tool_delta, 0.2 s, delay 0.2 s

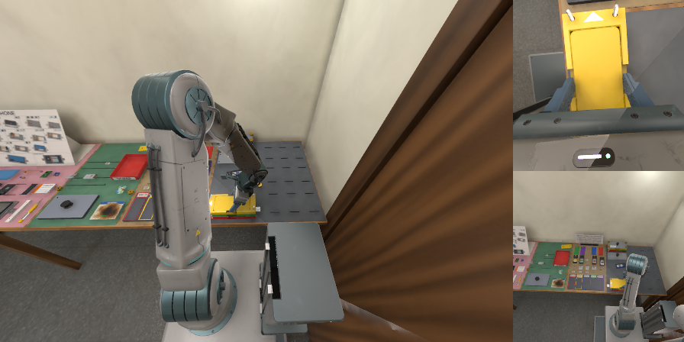R -101 633 403, -44 90 0, -2 0 100, 72. Base. Head -91 47. Camera 704, 0 74 68, 100 0 0

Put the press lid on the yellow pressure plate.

R502502495500499501515 B500500500 E501500
